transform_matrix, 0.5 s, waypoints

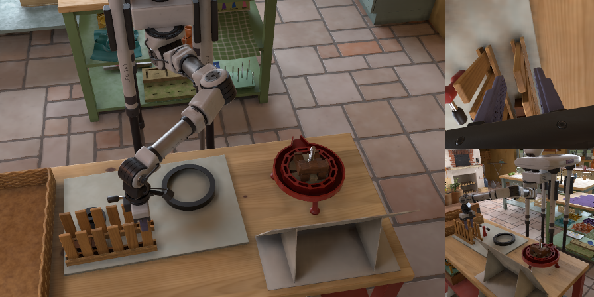R 808 -133 163, 0 1 -100, 100 3 0, 36. Base. Camera 1698 -50 1439, -66 11 -74, 16 99 0
matrix: -0.032 0.999 0.002 0.808 0.999 0.032 0.009 -0.133 0.009 0.002 -1.000 0.163; gripper: 0.036
base: 0.000 0.000 0.000

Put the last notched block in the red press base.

matrix: -0.031 1.000 0.003 0.808 0.999 0.031 0.009 -0.133 0.009 0.003 -1.000 0.144; gripper: 0.000
